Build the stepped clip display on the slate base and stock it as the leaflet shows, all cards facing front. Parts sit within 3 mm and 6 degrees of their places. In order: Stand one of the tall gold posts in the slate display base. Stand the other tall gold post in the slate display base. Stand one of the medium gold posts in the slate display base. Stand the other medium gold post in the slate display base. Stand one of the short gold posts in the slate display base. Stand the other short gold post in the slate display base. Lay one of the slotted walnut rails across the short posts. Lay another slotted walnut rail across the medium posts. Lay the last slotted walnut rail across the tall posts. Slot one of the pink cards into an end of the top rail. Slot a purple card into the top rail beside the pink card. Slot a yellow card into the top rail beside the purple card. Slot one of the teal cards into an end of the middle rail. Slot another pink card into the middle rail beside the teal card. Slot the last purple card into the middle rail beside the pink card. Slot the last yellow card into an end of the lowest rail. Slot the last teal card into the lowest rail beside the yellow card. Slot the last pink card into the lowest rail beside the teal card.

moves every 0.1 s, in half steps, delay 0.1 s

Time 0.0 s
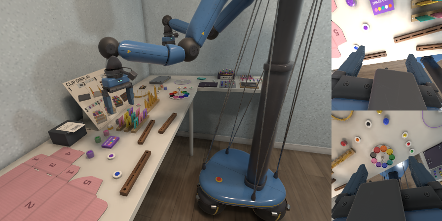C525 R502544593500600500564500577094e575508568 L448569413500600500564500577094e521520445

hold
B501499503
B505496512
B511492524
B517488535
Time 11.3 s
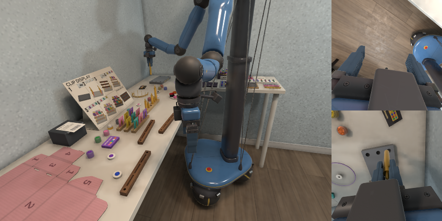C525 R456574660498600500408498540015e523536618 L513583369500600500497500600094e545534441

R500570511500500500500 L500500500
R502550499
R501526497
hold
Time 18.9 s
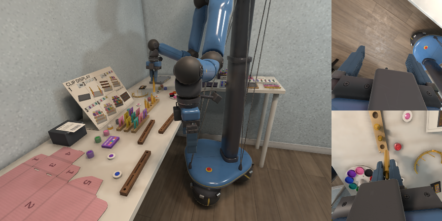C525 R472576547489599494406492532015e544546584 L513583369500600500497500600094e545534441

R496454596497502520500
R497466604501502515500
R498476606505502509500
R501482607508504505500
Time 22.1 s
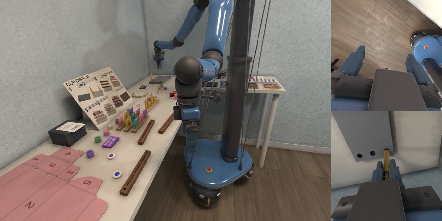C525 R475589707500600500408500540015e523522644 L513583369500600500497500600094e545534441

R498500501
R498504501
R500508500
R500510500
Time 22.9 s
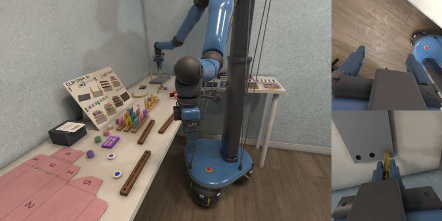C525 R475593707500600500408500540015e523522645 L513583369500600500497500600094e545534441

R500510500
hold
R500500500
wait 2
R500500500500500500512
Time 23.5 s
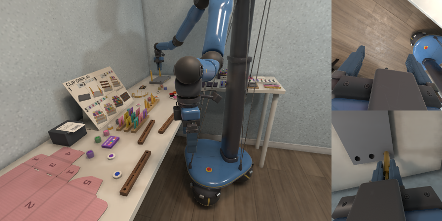C525 R475594707500600500408500540015e523521645 L513583369500600500497500600094e545534441

hold
hold
hold
R502486499
R502456499
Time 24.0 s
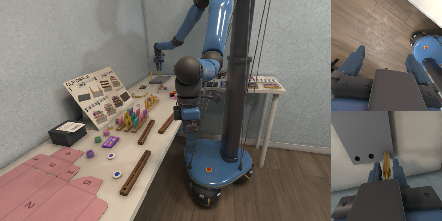C525 R475594707500600500408500540027e523521645 L513583369500600500497500600094e545534441

R500426496
R500406489
R499414468
R497446432
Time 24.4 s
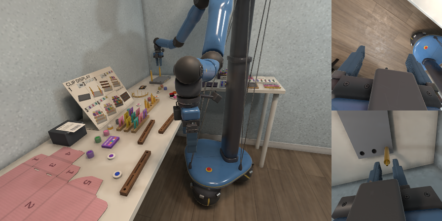C525 R475580706500600500408500540027e524524643 L513583369500600500497500600094e545534441

R496476405500498500500
R494498395
R495508393500498500500
R495512393504498505500
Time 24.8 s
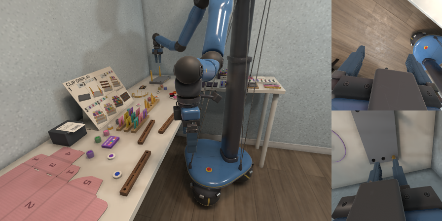C525 R474572688500600501408499539027e527533631 L513583369500600500497500600094e545534441

R494512395505498507503
R494512395
R493512393500498504500
R494512395501498508500
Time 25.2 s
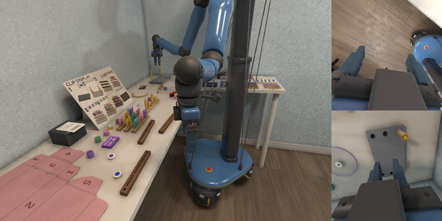C525 R473575665496600504408495538027e535541616 L513583369500600500497500600094e545534441

R494510395502498510500
R494510395
R496510394
R494510395496498501500
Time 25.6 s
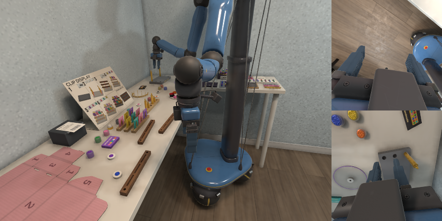C525 R471577641491599505408489537030e544546604 L513583369500600500497500600094e545534441

R494510395
R495512393496498500500
R495512393495498498500
R496510394493498494500
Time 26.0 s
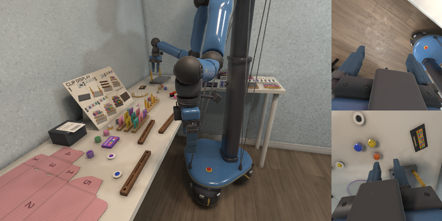C525 R470580617490599504407490536030e549547597 L513583369500600500497500600094e545534441

R496510394495498491500
R496510394
R495510393497498497503
R493510393496498500500
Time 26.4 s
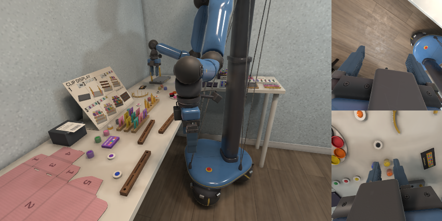C525 R470582594495600501406495535030e549548594 L513583369500600500497500600094e545534441

R494510395497498497500
R496510394499498492500
R496510394501498491500
R496510394
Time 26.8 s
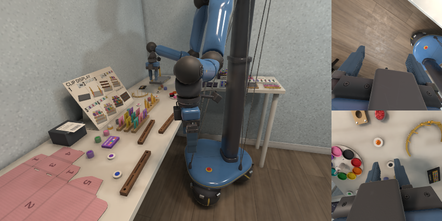C525 R469584570498600500406498533033e545547589 L513583369500600500497500600094e545534441

R495510393
R493508393497498499500
R494508395
R495508399
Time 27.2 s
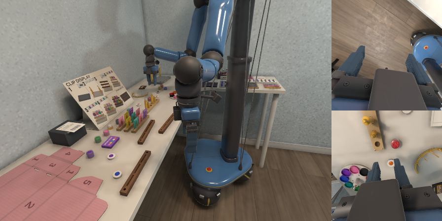C525 R468587546500600501405500532033e538544581 L513583369500600500497500600094e545534441

R496512412
R496516439500498500500
R498514467
R499506485498500501500
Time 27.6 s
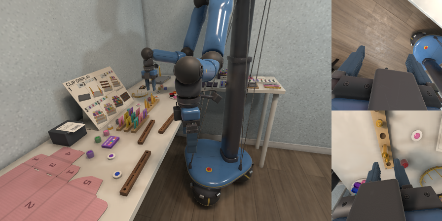C525 R468590528501600501405500531033e532541573 L513583369500600500497500600094e545534441

R499502498
hold
hold
R501518502
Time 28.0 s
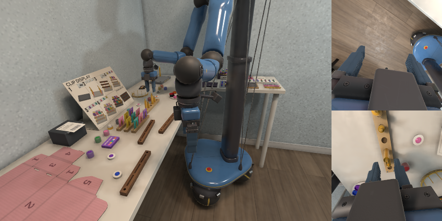C525 R467591526500600500405500531033e532540572 L513583369500600500497500600094e545534441

R501536502500500500496
R501542502
R500542500500500500494
R500538500
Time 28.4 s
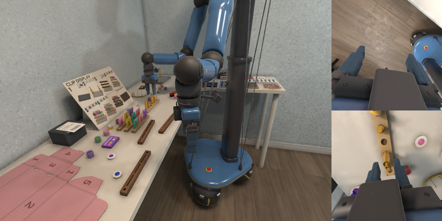C525 R467597526500600500405500531033e532541572 L513583369500600500497500600094e545534441

R500530500
R500516500
hold
hold
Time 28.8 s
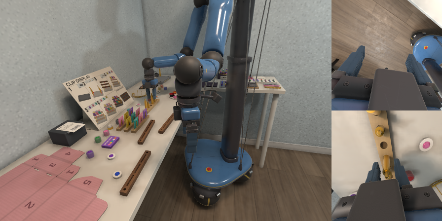C525 R467604526500600500405500531033e532541572 L513583369500600500497500600094e545534441

hold
R501500502500500500480
hold
R500500500
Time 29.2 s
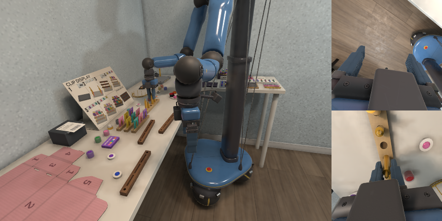C525 R467604526500600500405500531015e532541572 L513583369500600500497500600094e545534441

hold
hold
R500468500
R501436502
R502416516
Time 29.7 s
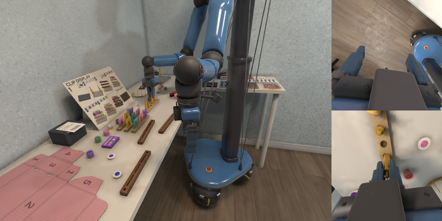C525 R467599526500600500405500531015e532541572 L513583369500600500497500600094e545534441

R505412535500500500500
R507430562
R510454586500502500500
R510474599498502505500
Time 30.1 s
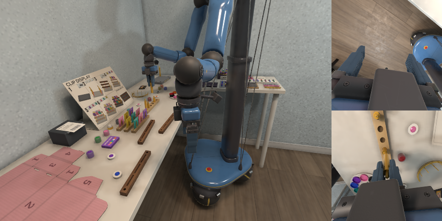C525 R468582536500600500405500532015e534542576 L513583369500600500497500600094e545534441

R508484604497502510500
R509488606498502511500
R508492604498502511500
R508496604501502508500
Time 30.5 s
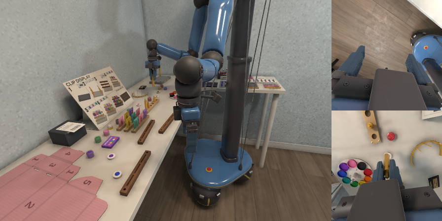C525 R470579559492600497406494533015e544546586 L513583369500600500497500600094e545534441

R511498605
R511500605504502500500
R511502605504502500500
R511502607504502500500
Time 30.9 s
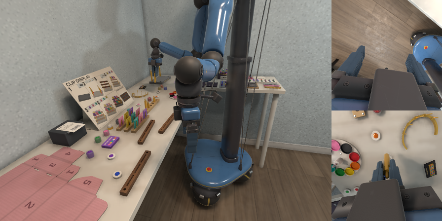C525 R472578582490599498407491534015e552548592 L513583369500600500497500600094e546534441

R511500607506502500500
R511500607
R511500607504502500500
R510500608506502500500
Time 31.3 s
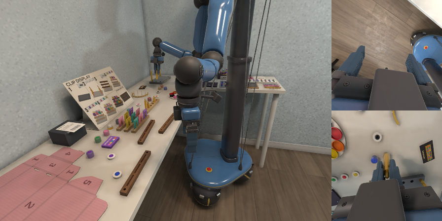C525 R475578605490599500407490535015e555548595 L513583369500600500497500600094e545534441

R510500608
R511500607504502499500
R511500607506502498500
R510500608506502498500
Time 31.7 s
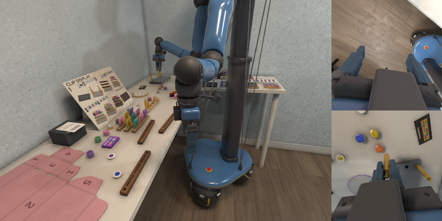C525 R477578629490599503407490536015e553548598 L513583369500600500497500600094e545534441

R511500607503502497500
R511500607500502494500
R513502606496502491500
R513504605496502489500
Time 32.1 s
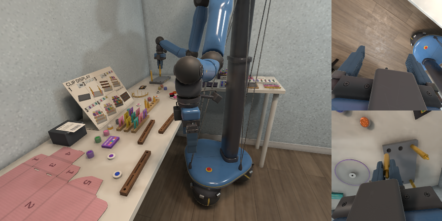C525 R480578652494600504407493537015e546546605 L513583369500600500497500600094e545534441

R513508605494502490500
R512516603495502493500
R511524601
R510534599502502499500
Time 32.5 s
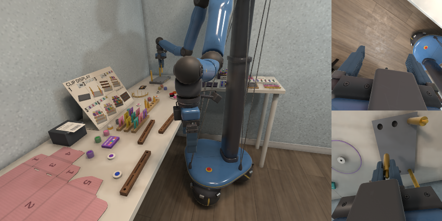C525 R482582675500600499408500539015e538542618 L513583369500600500497500600094e545534441

R512542596
R510544593
R507544585
R505540562
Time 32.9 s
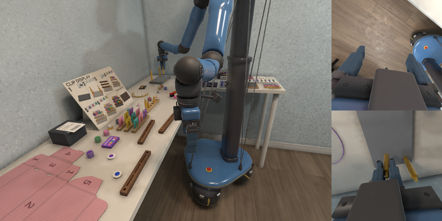C525 R485591695500600499408501539015e534536631 L513583369500600500497500600094e545534441

R504532537503502501500
R502518516
hold
R499500498500500500500
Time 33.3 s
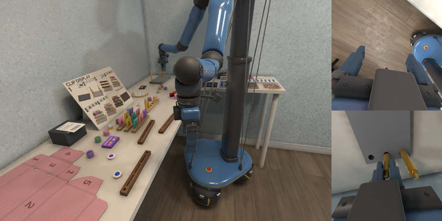C525 R485597703500600500408500540015e532531638 L513583369500600500497500600094e545534441

hold
hold
hold
R500504500
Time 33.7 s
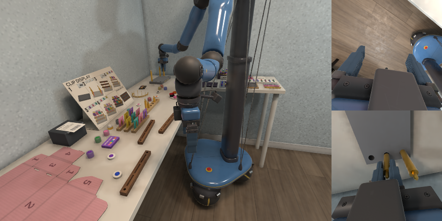C525 R485597702500600500408500540015e532531638 L513583369500600500497500600094e545534441

R500508500
R500510500
R500510500
R500510500
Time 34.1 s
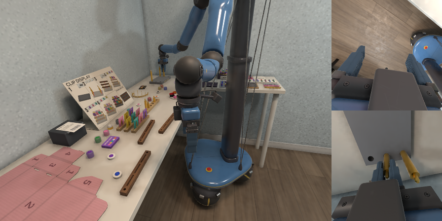C525 R485599703500600500408500540015e531531638 L513583369500600500497500600094e545534441

R500510500
R500512500
R500510500
R500508500
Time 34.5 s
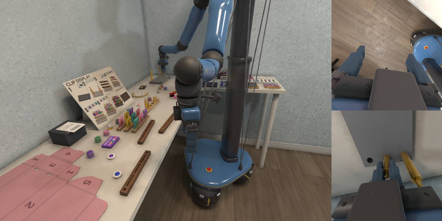C525 R485601703500600500408500540015e531531638 L513583369500600500497500600094e545534441

hold
hold
hold
R500502500500500500512
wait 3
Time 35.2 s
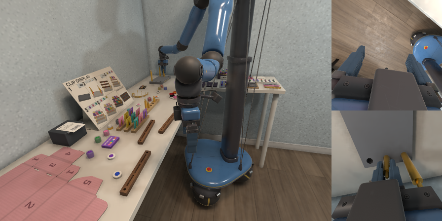C525 R485602703500600500408500540015e531530638 L513583369500600500497500600094e545534441

hold
hold
R500488500
R500458500
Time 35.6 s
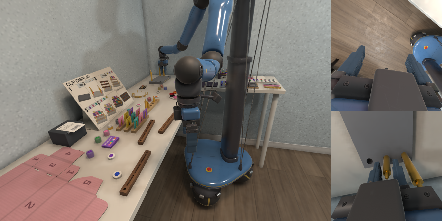C525 R485602703500600500408500540027e531530638 L513583369500600500497500600094e545534441

R500432496
R498416484
R496422461
R490456431
